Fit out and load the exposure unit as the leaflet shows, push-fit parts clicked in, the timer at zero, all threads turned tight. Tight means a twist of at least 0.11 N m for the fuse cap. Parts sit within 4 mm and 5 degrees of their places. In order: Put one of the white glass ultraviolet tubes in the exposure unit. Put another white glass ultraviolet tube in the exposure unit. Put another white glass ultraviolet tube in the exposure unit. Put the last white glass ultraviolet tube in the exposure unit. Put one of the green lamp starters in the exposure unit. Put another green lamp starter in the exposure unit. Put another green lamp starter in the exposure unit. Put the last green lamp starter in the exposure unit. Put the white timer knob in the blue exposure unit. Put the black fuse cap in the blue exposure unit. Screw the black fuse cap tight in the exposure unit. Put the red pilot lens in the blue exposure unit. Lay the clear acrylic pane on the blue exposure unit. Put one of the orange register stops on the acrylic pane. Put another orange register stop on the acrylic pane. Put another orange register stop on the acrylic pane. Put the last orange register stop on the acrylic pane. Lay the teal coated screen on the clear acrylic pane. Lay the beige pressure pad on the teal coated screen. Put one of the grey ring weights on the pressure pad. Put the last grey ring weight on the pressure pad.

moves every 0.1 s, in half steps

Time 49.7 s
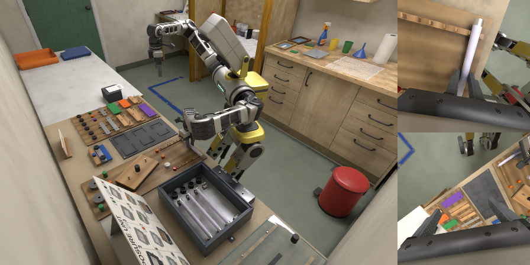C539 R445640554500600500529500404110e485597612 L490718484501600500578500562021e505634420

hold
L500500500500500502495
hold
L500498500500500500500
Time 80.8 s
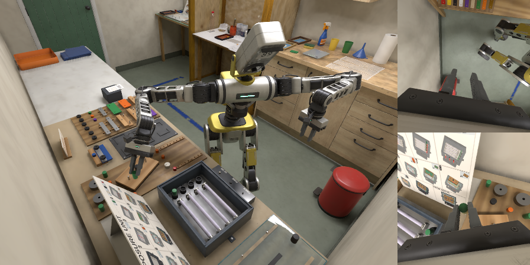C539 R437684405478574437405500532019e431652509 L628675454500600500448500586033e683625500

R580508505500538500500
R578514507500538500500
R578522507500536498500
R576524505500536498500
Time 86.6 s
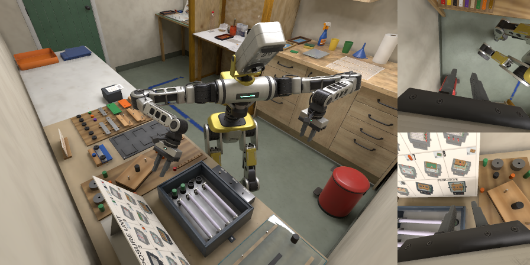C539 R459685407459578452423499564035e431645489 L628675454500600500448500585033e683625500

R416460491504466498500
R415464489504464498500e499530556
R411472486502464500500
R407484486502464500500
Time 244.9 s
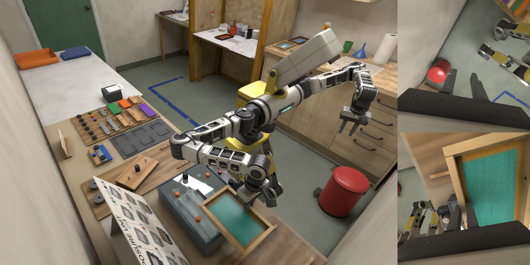C539 R545685370500600500422500438013e484643406 L678675465500600500413500550033e704625532

B443500500
B441500500
B442500500
B447500500
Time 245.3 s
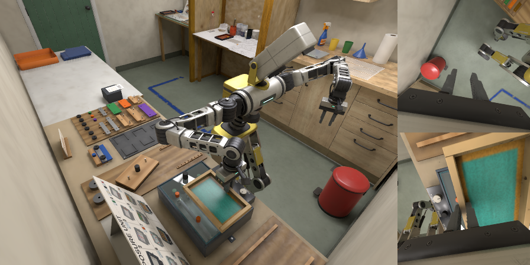C539 R531685387500600500422500438013e468643427 L664675483500600500413500550033e688625553

B456500500
B468500500
B482500499
hold
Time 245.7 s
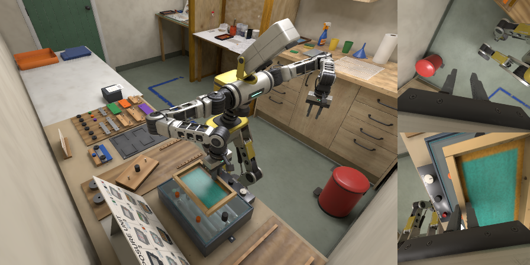C539 R520685402500600500422500438013e459643439 L652675497500600499413500550033e678625564

hold
hold
hold
hold
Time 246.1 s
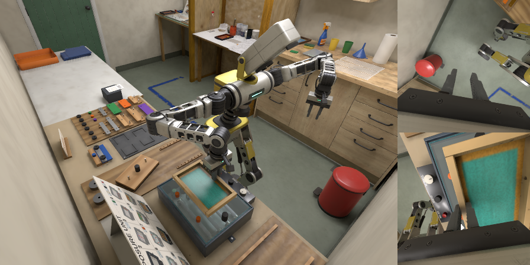C539 R520685401500600500422500438013e459643438 L653675496500600500413500550033e679625564

hold
hold
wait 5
R502498498
hold
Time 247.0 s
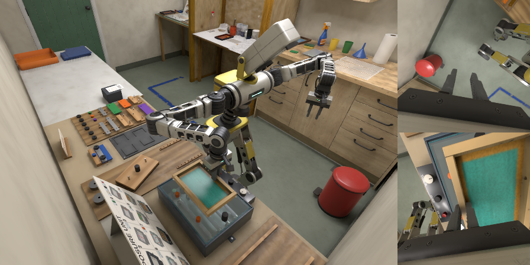C539 R520685401500600500422500438013e459643438 L652675497500600500413500550033e679625564

hold
hold
R500508498
R500516494
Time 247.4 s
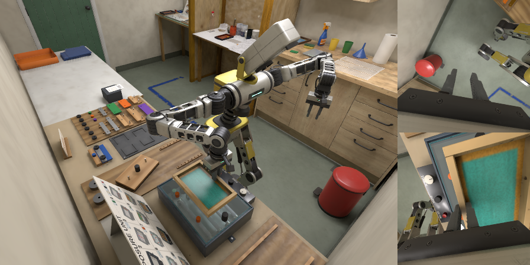C539 R520685401500600500422500438013e459643438 L653675497500600500413500550033e679625564

R500524496
R500526500
R500516500
hold
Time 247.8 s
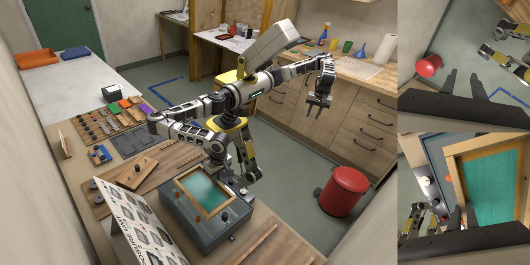C539 R520690401500600500422500438013e459643438 L652675497500600500413500550033e679625564

hold
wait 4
R500506502
R500514502
R500524502498500504500
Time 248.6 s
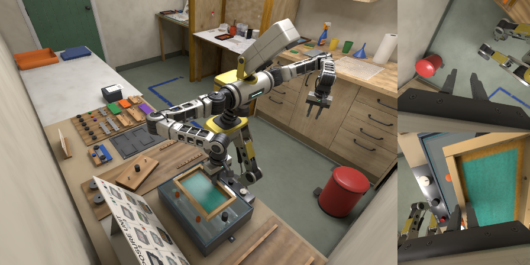C539 R520691401500600500422500438013e459643438 L653675497500600500413500550033e679625564

R498528500494500506500
R498526500494500506500
R498518500496500506500
R504508502496500504500
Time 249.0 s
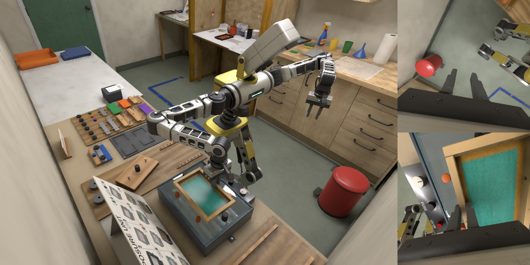C539 R520697401496600497422495438013e459643438 L652675497500600500413500550033e679625564

R506502504
R504502504504500496500
R502502500509500491500
R500508498
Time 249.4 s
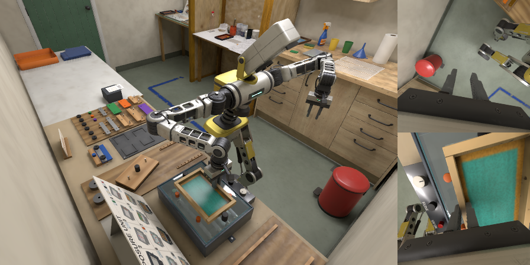C539 R520698401499600499422498438013e459643438 L653675497500600500413500550033e679625564

R498512500
R498514500
R498514500
hold
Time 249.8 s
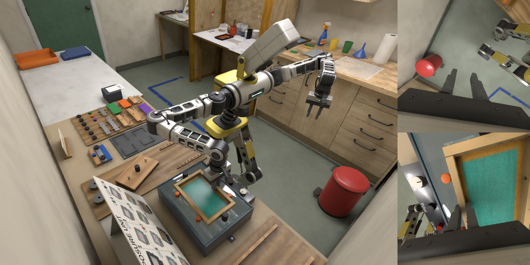C539 R520701401500600499422499438013e458642439 L653675497500600500413500550033e679625564

hold
R500504500500500500516
hold
hold
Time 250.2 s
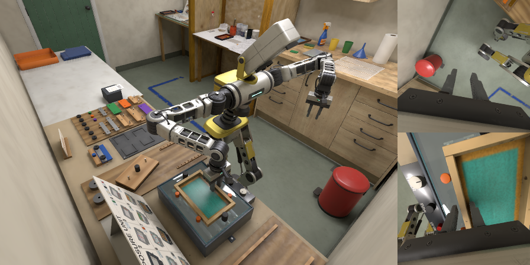C539 R520702401500600500422500438028e458642439 L653675497500600500413500550033e679625564

hold
R500496500
R500484496
R498468492
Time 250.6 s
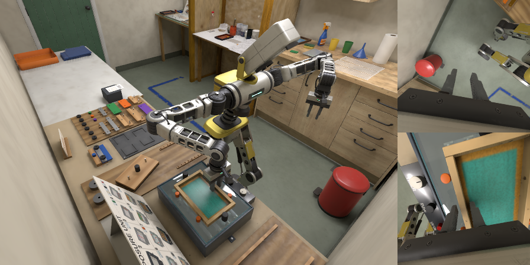C539 R520700401500600499422499438029e459642439 L653675497500600500413500550033e679625564

R499450490500494500500
R500442492500486500500
R500452498500476500500
R500468502502470500500
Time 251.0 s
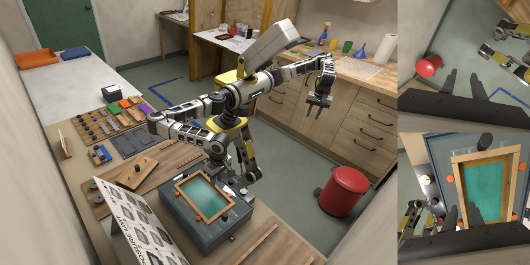C539 R520689400500600499428499430029e459642438 L653675497500600500413500550033e679625564

R500480508502472500500
R501488510500480500500
R502496508500490500500
hold
